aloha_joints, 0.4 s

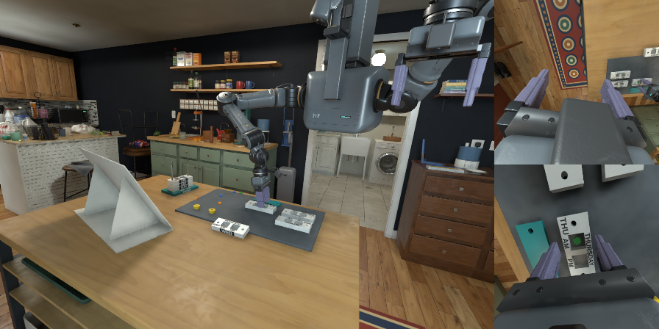R joints 83 40 -120 115 -51 -13 -128, 340 -149 45, -5 17 -98, 96 30 0, 61. L joints 141 32 -143 76 -83 44 116, 542 374 470, 0 0 -100, 0 -100 0, 94. Torso joints 777. Base. Camera 1086 425 432, -72 -66 -23, -68 73 5
[2.466, 0.559, -2.491, 1.329, -1.456, 0.777, 2.033, 1.00, 1.441, 0.693, -2.100, 2.013, -0.893, -0.235, -2.230, 0.65, 0.777, 0.000, 0.000, 0.000]

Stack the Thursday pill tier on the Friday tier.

[2.466, 0.560, -2.490, 1.330, -1.455, 0.777, 2.034, 1.00, 1.464, 0.580, -2.115, 2.012, -1.035, -0.325, -2.078, 0.68, 0.777, 0.000, 0.000, 0.000]
